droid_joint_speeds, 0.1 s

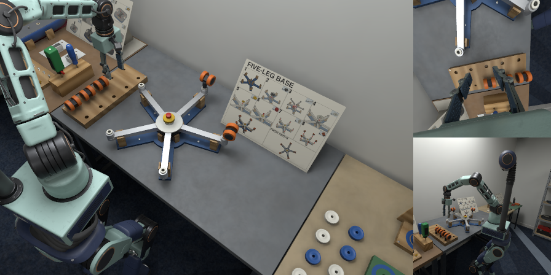R joints -57 41 -56 95 39 64 89, 517 172 201, 1 2 -100, -99 14 0, 61. Torso joints 332. Base. Camera -228 -565 1091, 55 23 -80, 43 -90 4

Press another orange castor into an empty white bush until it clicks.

[-0.14, 0.36, 0.13, -0.52, 0.20, 0.23, 0.57, 0.56, 0.005, 0.000, 0.000, 0.00]
